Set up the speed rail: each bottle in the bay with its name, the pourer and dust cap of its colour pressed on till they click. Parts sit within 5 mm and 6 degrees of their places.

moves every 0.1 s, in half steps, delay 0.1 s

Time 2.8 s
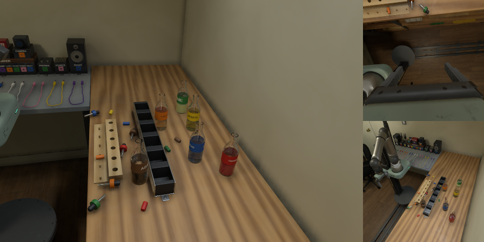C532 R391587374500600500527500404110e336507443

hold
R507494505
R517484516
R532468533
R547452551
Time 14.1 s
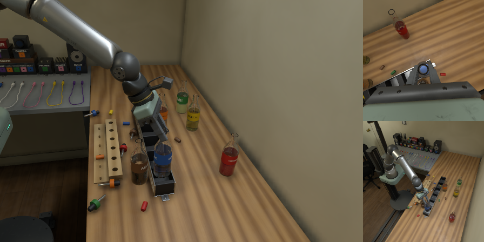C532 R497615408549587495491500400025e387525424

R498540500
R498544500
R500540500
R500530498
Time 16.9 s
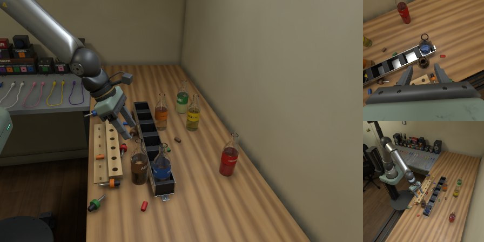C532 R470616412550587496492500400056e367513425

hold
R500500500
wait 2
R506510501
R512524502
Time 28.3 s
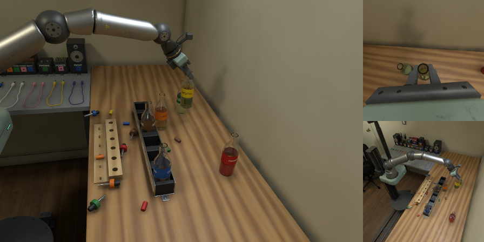C532 R516607515556579527543500410025e403555461

R399474528500490500500
R396482519500490500500
R393490513500490500500
R394502507500490502500
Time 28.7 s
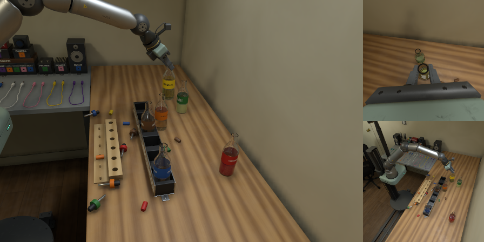C532 R493602520554578531550500414025e387535460

R395510501500492502500
R408522496500492500500
R426532496498494500500
R449538496498496502500
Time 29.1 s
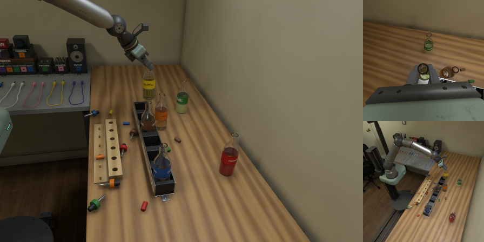C532 R472605520552578535556500417025e373523455

R469536497
R487526496
R496516499
R500506500
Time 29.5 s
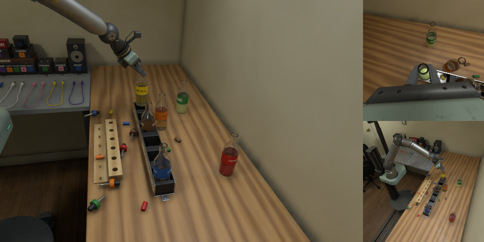C532 R466612519551579535557500418025e371521455

hold
hold
hold
hold
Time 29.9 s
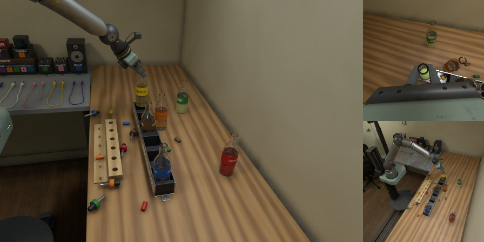C532 R466613519551579535557500418025e371522455

R498504498
R498510498
R498520500
R500530500
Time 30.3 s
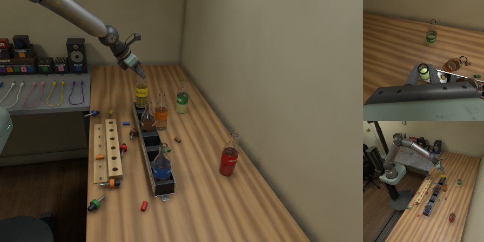C532 R466615519551579535557500418025e371522455

R500540500
R500546498
R498540500
R498532500
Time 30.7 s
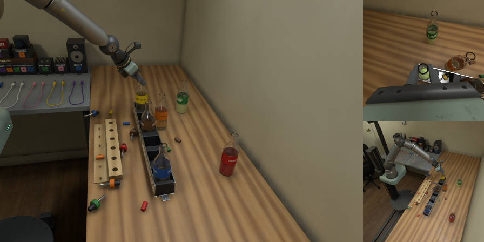C532 R466624519551579535557500418025e375525457

R500520500
R500510498
hold
R500500500500498500500
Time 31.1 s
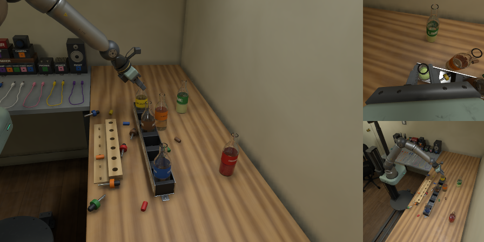C532 R466628519551579535557500418025e377526459

R500500500
hold
R500500500500500500521
hold
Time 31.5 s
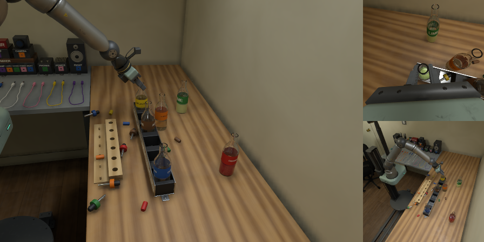C532 R466628519551579535557500418025e377526458

hold
hold
hold
hold
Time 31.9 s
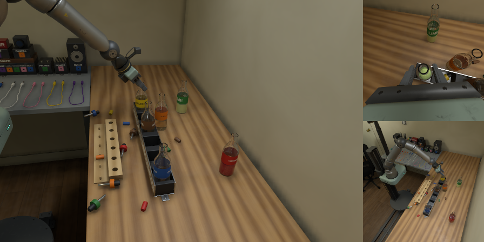C532 R466628519550579535557500418046e377526458

R495494497
R489488494
R484478488498494502500
R481472485497484505500
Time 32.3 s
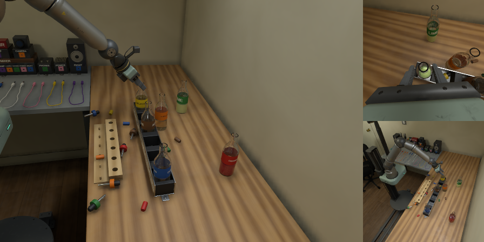C532 R464626518550579535558500418046e376525457

R482472479495470507500
R486474476493458507500
R494484473491448508500
R500496472489440510500e553524427
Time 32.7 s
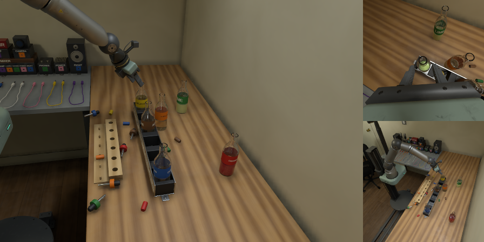C532 R461620513536583542577499436046e379522443

R507506470487438510500
R510514472487436506500
R510522474486438504500
R510526476484438503467
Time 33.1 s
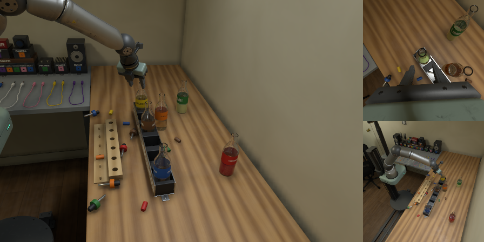C532 R462622507510589545598500478046e391529430

R511528480484438501500
R509530480486438498500
R506532485486438498500
R506532487485438496500
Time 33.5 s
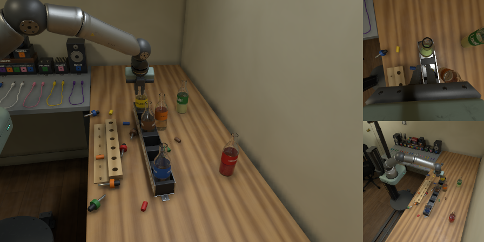C532 R464629502491594534597500526013e402541429

R505534491487438492500
R503534493489438492500
R499536496489442492500
R498536498491448491500
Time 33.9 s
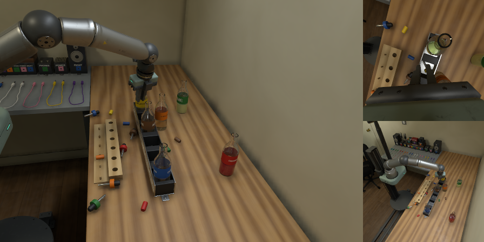C532 R465636501483597518574500567013e408550434

R496532499494460491500
R496528501497472492500
R498522500497484496500
R498514502
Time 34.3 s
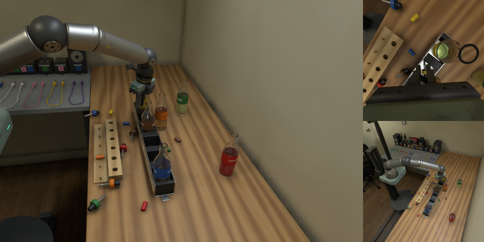C532 R464643500485598510552500585013e410554437

R500508500500498500500
hold
R500500500
hold
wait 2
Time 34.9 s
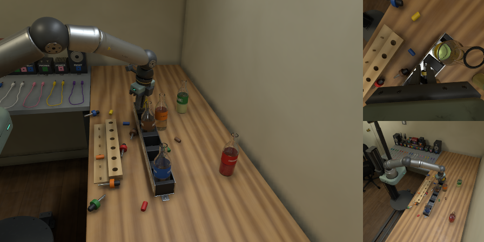C532 R464644500485598509551500586013e410555438

R507508495501500496500
R517520489505500493500
R522532484507500491500
R522540484507500491500
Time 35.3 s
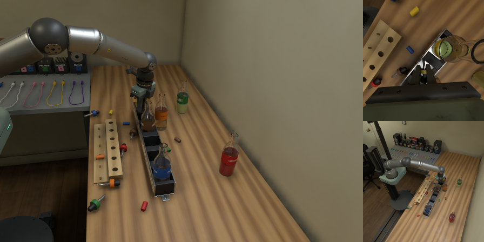C532 R467647499488599511551496586013e411555437

R513542492505500493500
R504540499
R500532502
R500520502
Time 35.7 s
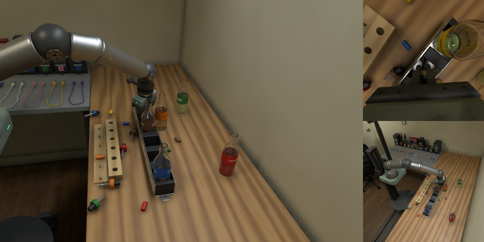C532 R469656498492599514551492586013e413558435

hold
R498502500
hold
R500500500
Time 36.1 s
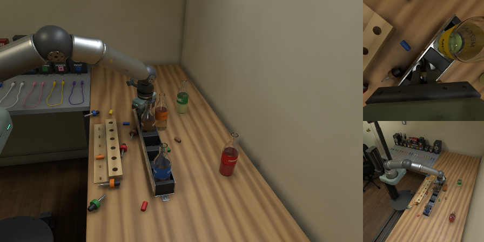C532 R469658498492599514551492586013e413560435

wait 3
R500506502
R500510502
R498510502
R498510502
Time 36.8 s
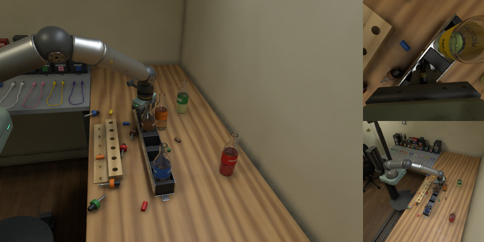C532 R469659498492599514551492586013e414560435

R498512502
R500512502
R498510502
R498508502
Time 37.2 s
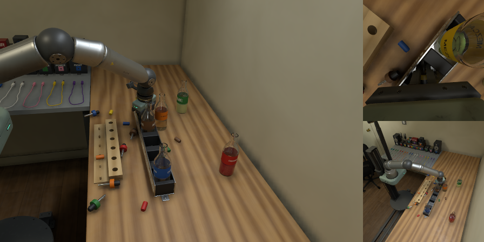C532 R469662498492599514551492586013e414562436

hold
R500502500
R500502500500500500487
hold
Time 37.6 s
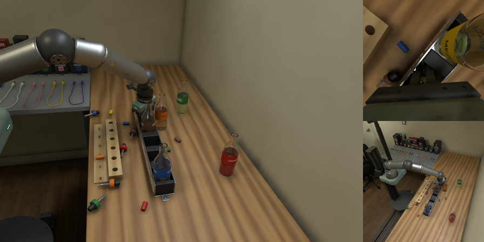C532 R468663499492599514551492586013e414562436

hold
hold
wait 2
R500496500
R502490500
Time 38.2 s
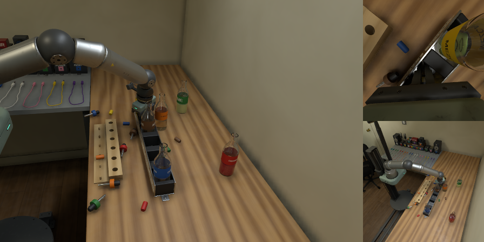C532 R468663499492599514551492586008e414562436

R502478500
R500468498
R500458498
R500452498500502500500
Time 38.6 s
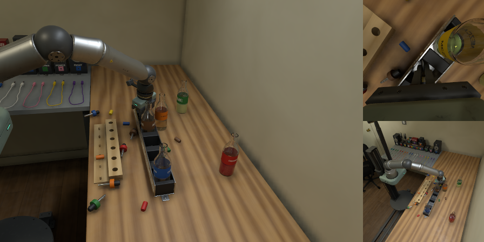C532 R468657498492599514551492586008e413560436

R502450500502510502500
R500450500503520506500
R500452502503532508500
R499456504506542509500
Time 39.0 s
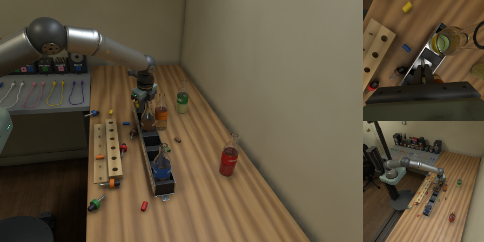C532 R469646499492598517560492579008e411554434

R499462506508552511500
R499464508510558511500
R498464511512560510500
R498466511513560508500
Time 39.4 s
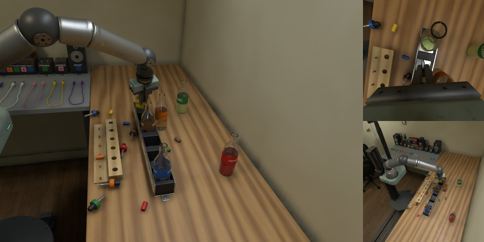C532 R468637500493596526587493548008e407549432

R500466512513560508500
R498464512513560506500
R498464512515560504500
R498464512514560502500
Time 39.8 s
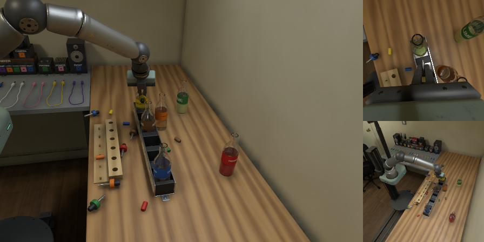C532 R468630503503593537600495503008e401540431

R500466512514560500500
R498466514516560497500
R498466514515560495500
R498466514514560496500
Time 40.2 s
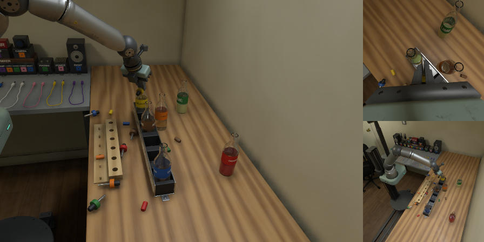C532 R468622506523588542590497457008e392530432

R498466514515558492500
R498464514518554487500
R499464516523544478500
R499464516526532470500
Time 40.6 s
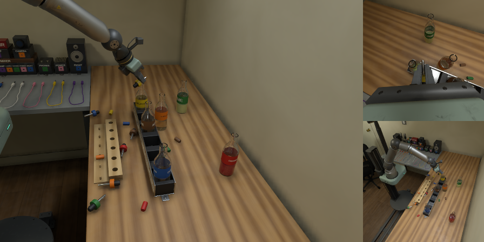C532 R467614509547579539564500424008e378521441

R499464516530518461500
R499464518533508452500
R501466520532502448500e496502513
R498466523534498446500
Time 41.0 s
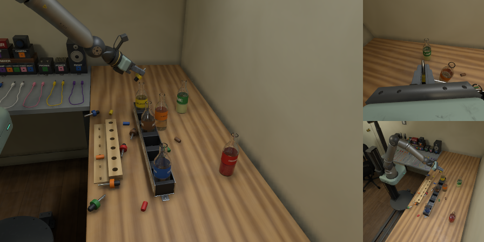C532 R467607513573550547555500416008e369517446

R496472523536496446500
R497482519534496448500
R497500519531496453500
R498512514528498459500
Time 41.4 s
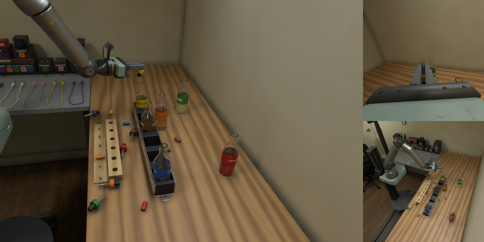C532 R466602517582506557557500418008e375522451

R499522508521500468500
R499526504515500479500
R500522502508500489500
R500516500
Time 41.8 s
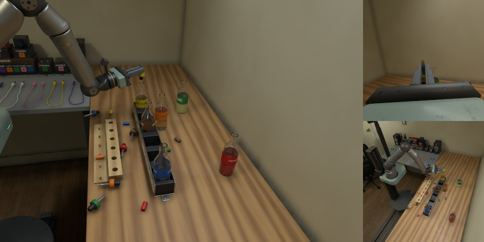C532 R466606519581481556557501418008e388535459

R500508500
hold
hold
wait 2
R500504500
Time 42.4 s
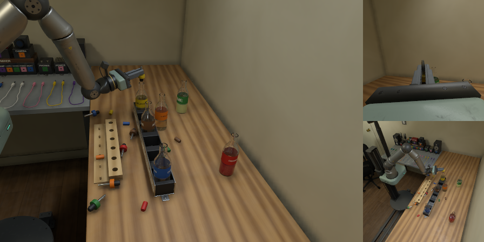C532 R466608519580480556557500418008e390538460

R500510502
R500518502498500500500
R500524500
R500528500
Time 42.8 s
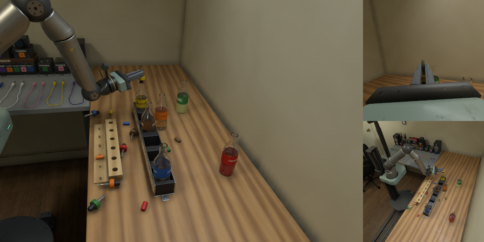C532 R466611519580480556557500418008e391539461

R500530500
R500530500
R500528500
R500536500
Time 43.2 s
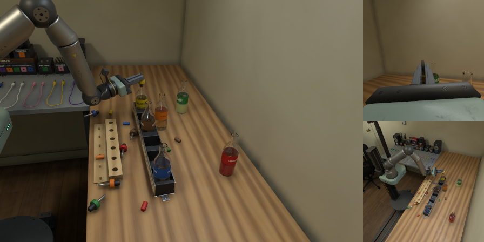C532 R466614519580478556557500418008e394544462

R502540502
hold
hold
R500518500
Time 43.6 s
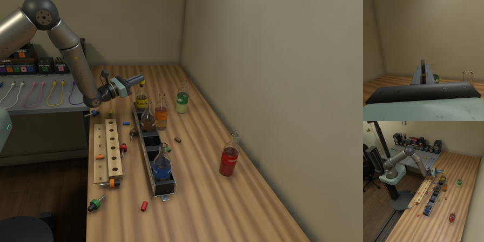C532 R466615519580476555557500418008e395546463

R500504500
R500502500
R500500500497500505524
hold
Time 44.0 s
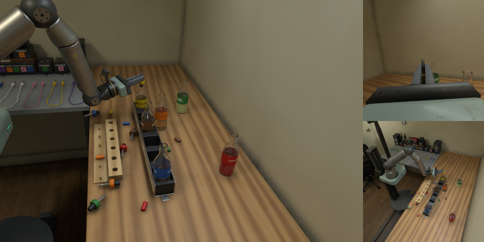C532 R466615519580479556557500418008e394544462

hold
hold
hold
hold
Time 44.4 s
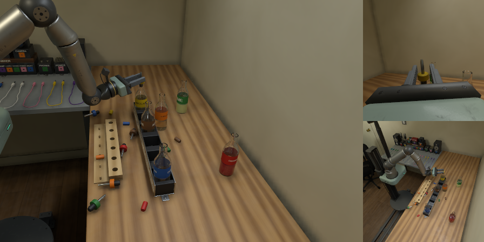C532 R466615519581480556557500418032e394543462

R493498495
R486496490500500502500
R479492481503500508500
R475490472505502515500
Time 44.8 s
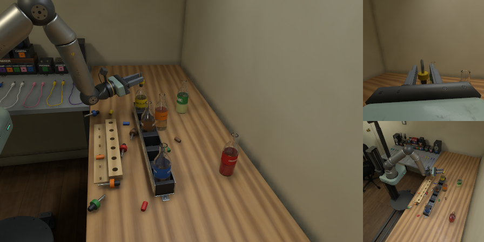C532 R464615517581482556557501418032e393542462

R476494461509504529500
R483498454513506541500
R490504451516508548500
R494510452519508554500
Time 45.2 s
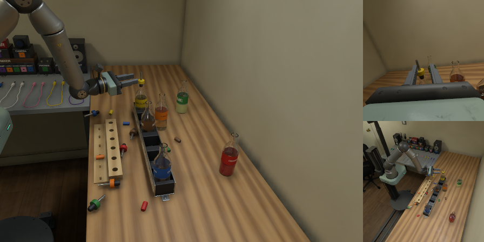C532 R459614508585498552551521417032e387532454

R495516456519510554500
R494518461518514550500
R489522467518514548500
R486524476519514545500
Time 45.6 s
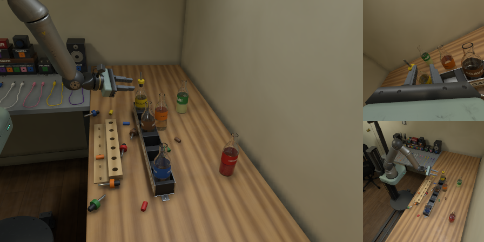C532 R458617499585525546530550418032e379523444

R481524483517514542500
R478524491514514538500
R477524498514514536500
R478522503514512534500
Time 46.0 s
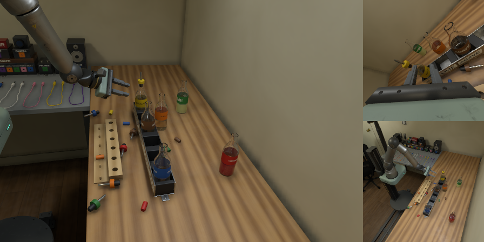C532 R453623496579545542503565424032e374519439

R477520508513512532500
R477520510513514532500
R480518511511514531500
R478516512509514531500
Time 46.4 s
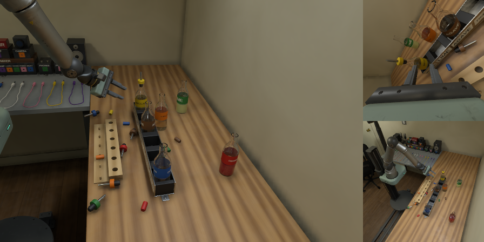C532 R448627498570560539478570432032e372517438

R476518514509516531500
R478518516509516531500
R478518516509518533500
R476520516509520533500
